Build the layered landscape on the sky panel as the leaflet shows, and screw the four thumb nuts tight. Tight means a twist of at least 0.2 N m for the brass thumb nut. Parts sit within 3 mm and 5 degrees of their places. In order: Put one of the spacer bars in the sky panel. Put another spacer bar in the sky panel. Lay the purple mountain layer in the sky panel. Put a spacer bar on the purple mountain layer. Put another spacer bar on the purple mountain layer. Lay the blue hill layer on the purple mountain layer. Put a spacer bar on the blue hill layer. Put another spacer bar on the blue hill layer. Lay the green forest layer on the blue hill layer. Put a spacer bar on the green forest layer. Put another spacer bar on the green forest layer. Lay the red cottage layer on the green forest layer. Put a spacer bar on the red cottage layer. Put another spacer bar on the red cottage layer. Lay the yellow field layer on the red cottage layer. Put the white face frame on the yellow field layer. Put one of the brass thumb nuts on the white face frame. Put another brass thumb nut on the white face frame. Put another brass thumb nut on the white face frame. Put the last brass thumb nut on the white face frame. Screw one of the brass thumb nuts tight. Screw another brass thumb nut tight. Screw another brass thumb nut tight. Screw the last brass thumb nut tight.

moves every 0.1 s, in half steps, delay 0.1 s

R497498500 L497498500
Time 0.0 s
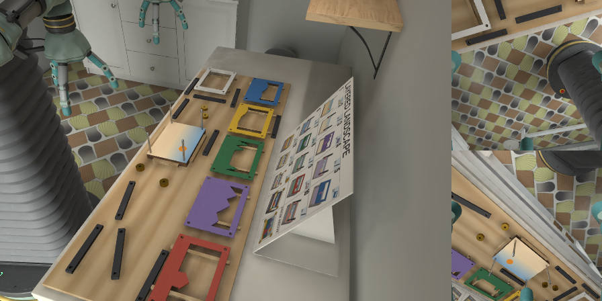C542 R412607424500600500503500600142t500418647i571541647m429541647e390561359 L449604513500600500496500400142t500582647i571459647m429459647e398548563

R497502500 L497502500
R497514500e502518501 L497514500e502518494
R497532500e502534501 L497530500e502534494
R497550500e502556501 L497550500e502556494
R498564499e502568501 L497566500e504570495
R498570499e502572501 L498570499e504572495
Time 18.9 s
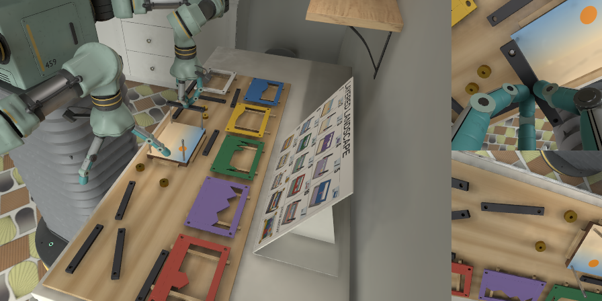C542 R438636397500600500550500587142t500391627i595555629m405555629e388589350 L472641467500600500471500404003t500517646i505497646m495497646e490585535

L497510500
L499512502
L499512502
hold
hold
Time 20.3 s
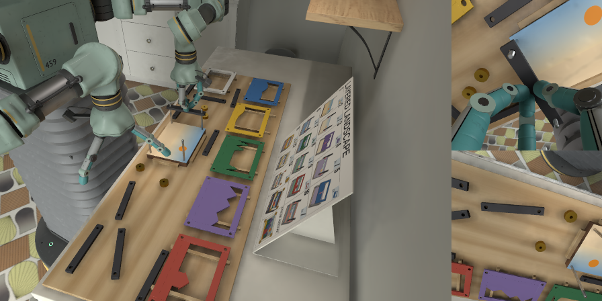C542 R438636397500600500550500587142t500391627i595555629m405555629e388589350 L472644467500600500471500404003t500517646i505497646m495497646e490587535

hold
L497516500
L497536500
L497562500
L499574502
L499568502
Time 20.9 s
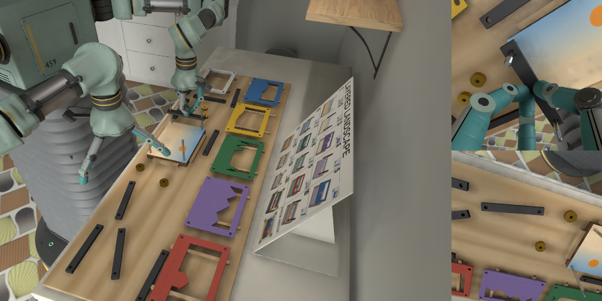C542 R438636397500600500550500587142t500391627i595555629m405555629e388589350 L472652467500600500471500404003t500517646i505497646m495497646e490591535

L497552503
L497530503
hold
L497504500
hold
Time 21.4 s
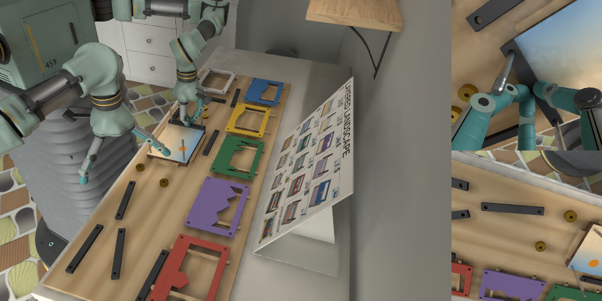C542 R438636397500600500550500587142t500391627i595555629m405555629e388589350 L472659467500600500471500404003t500517646i505497646m495497646e489596535

hold
hold
Lt500476485i471517473
L499500502t500483490i480511483m520511483
Lt500497497i500500496m500500496
Lt500507500i515491500m485491500
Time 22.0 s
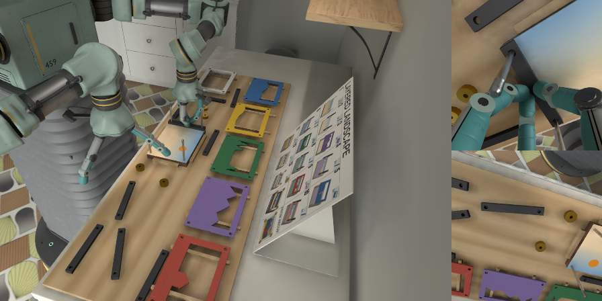C542 R438636397500600500550500587142t500391627i595555629m405555629e388589350 L472659467500600500471500404004t500517645i505497645m495497645e489596535

Lt500509502i516491502m484491502
L499496502t500510503
L499484502t500507502
L502470504500502500500t500501500
L517454524500506500500i501499500m499499500
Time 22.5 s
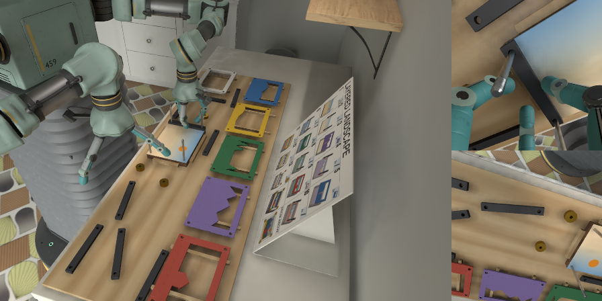C542 R438636397500600500550500587142t500391627i595555629m405555629e388589350 L472658468500600500471500404034t500527647i521488647m479488647e489595535

L536448547500512500500t500498500
L558452575500518500500t500499500
L569464592500522500500
L569478592500522500500
L561488580500518500500
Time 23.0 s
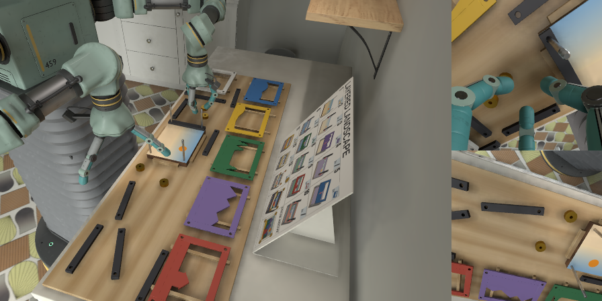C542 R438636398500600500550500587142t500391627i595555629m405555629e388589350 L482650480500600500461500408034t500525647i521488647m479488647e487588550

L545498559500514500500
L530504540
hold
hold
L500500503
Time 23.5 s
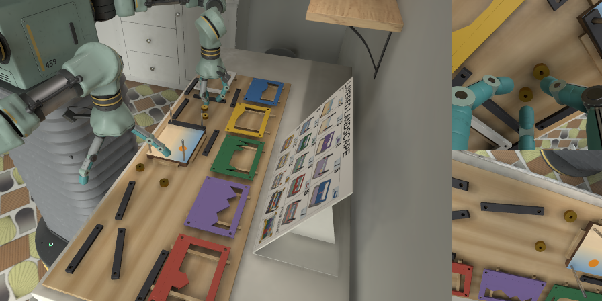C542 R438636398500600500550500587142t500391627i595555629m405555629e388589350 L489651488500600500455500411034t500525647i521488647m479488647e484587558

hold
hold
B500500505
B500500519
B500500537
B500500552
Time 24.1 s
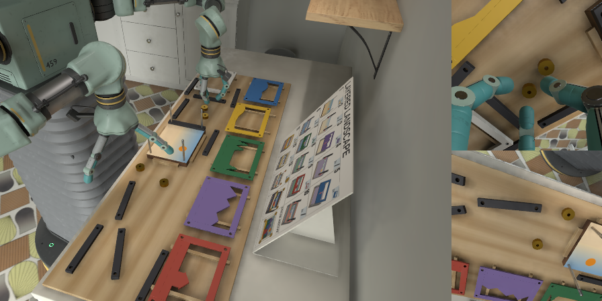C542 R442636401500600500545500589142t500391627i595555629m405555629e395589351 L488651494500600500460500408034t500525647i521488647m479488647e480587564

B500500559
B500500558
B500500548
B500500531
hold
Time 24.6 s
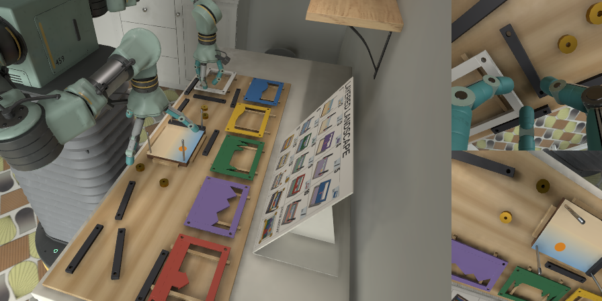C542 R455636417500600500528500596142t500391627i595555629m405555629e417589359 L485651517500600500477500403034t500525647i521488647m479488647e464587584

hold
hold
hold
hold
R509496508498488499500t500503502i498499502m502499502
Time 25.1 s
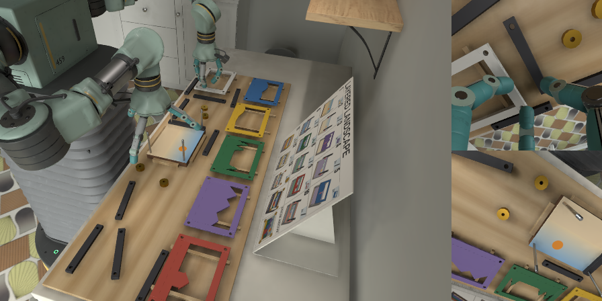C542 R455636417500600500528500596142t500391627i595555629m405555629e418589359 L484651517500600500477500403034t500525647i521488647m479488647e463587584

R525494517498472499500t500511509i489494507m511494507
R555494534496442499500t500512510i489494508m511494508
R581492553496414499500t500512509i491495506m509495506
R605496567493390499500t500512508i492495506m508495506
R619498578490374500500t500505503
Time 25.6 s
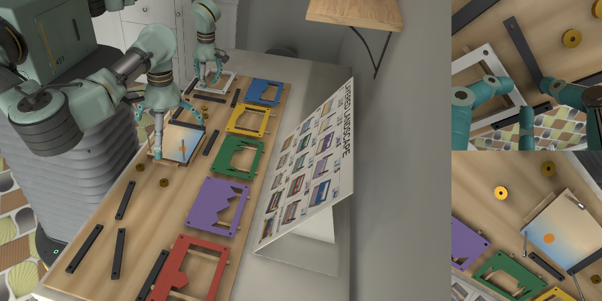C542 R466635423501600498490502600142t500407640i583548638m417548638e426584367 L484651517500600500477500403034t500525647i521488647m479488647e463587584

R628504583490366500500t500503502i495497504m505497504
R630512584489362501500t500502501i496498503m504498503
R631524583489360501500t500502502
R629540582487362503500t500501500i495497502m505497502
R619562576487374503500t500508503i487492506m513492506
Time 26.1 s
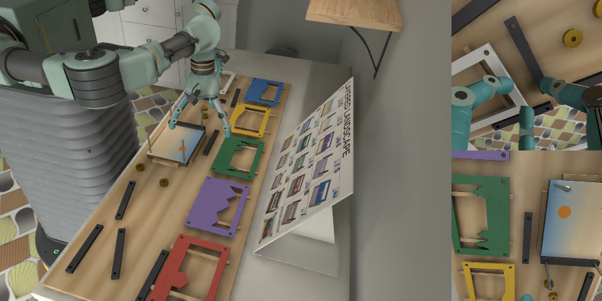C542 R491639439503600492416506554142t500411643i576544643m424544643e441577392 L484651517500600500477500403034t500525647i521488647m479488647e463587584

R602580565489392504500t500501501i497498502m503498502
R573590546493422502500t500507503i493496503m507496503
R544588528494450501500t500496499i507504497m493504497
R520572514498472499500
R505552504
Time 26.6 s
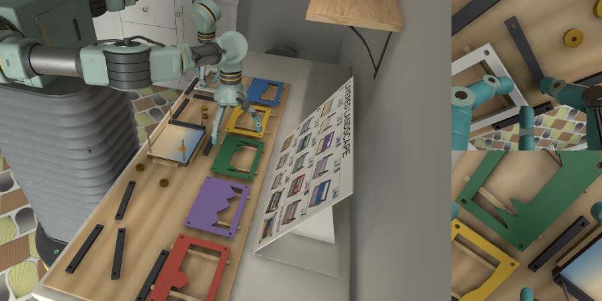C542 R506654448505599489400505505142t500413644i574542645m426542645e447585412 L485651517500600500477500403034t500525647i521488647m479488647e463587584

R500530500
Ri501501499m499501499
hold
hold
hold
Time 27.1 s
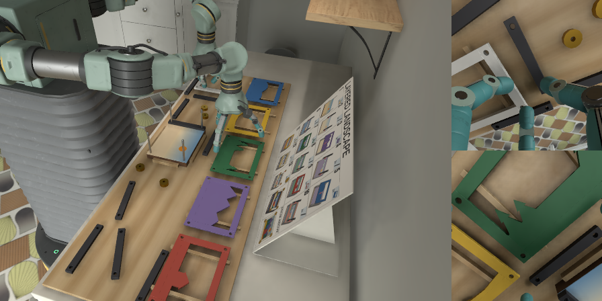C542 R506658449506599489400506502142t500411643i577544643m423544643e447588412 L484651517500600500477500403034t500525647i521488647m479488647e463587584

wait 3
R494496498
R493494497
hold
hold
R496496499
hold
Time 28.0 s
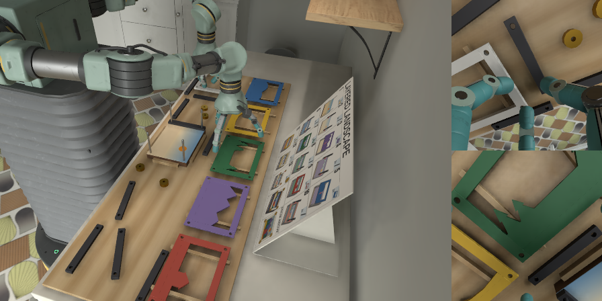C542 R506658448506599489400506503142t500411643i577544643m423544643e447587411 L484651517500600500477500403034t500525647i521488647m479488647e463587584

hold
R497508500
R497518500
R498524499
R497522497
R497514497
hold
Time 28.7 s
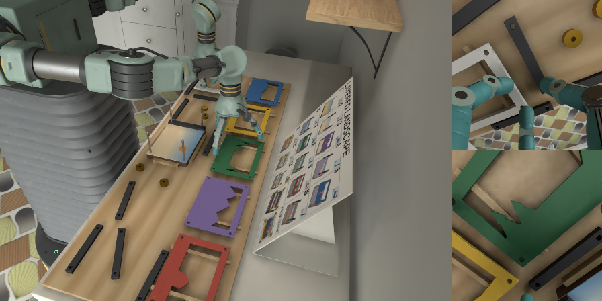C542 R506662448506599490400506503142t500411643i577544643m423544643e447590412 L484651517500600500477500403034t500525647i521488647m479488647e463587584

R495502491
R491500482
R489498473
R485498465
R484496459
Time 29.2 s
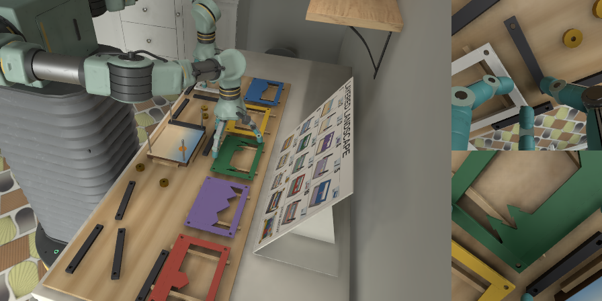C542 R505663446506599489400506502142t500411643i577544643m423544643e447590408 L484651517500600500477500403034t500525647i521488647m479488647e463587584

R484496456
R484496456
R484498456
R484498456
R484498456
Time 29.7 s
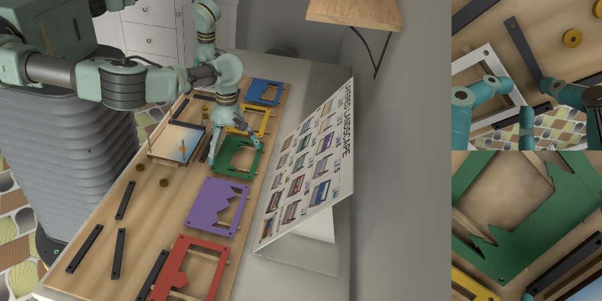C542 R503662438506599490400506503142t500411643i577544643m423544643e445589400 L484651517500600500477500403034t500525647i521488647m479488647e463587584

R484496456
R484498456
R484498456e488508467
R484498456
R483498458
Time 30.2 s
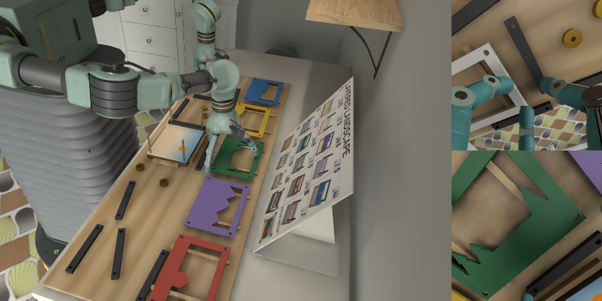C542 R500662430506599489400506502142t500411643i577544643m423544643e442589392 L484651517500600500477500403034t500525647i521488647m479488647e463587584

R484496459
R484496459
R486496457
R486498460
R488498467
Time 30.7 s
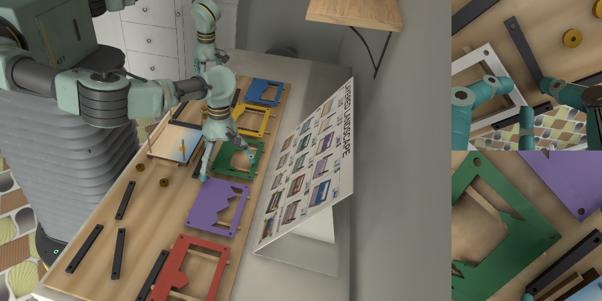C542 R498662422506599489400506503142t500411643i577544643m423544643e439589386 L484651517500600500477500403034t500525647i521488647m479488647e463587584

R491498480
hold
R497492497
R499484502
R497474503
